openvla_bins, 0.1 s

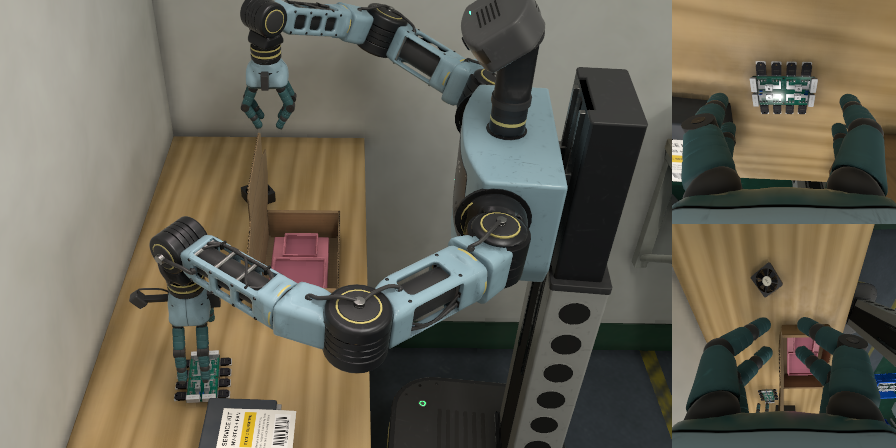R -136 -219 1557, 0 78 63, 100 2 -2, 27, tips 19 -21 132, 19 22 131, -19 21 131, -19 -22 131. L -234 202 1272, 0 78 63, -7 -63 77, 112, tips 19 66 131, 19 -66 131, -19 -66 131, -19 66 131. Base. Camera 1045, 0 -78 -63

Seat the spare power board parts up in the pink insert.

128 128 128 128 128 128 63 128 128 128 128 128 128 128 128 128 128 128 128 128 134 133 128 128 128 255 128 128 128 128 128 128 128 128 128 128 128 128 128 128 128
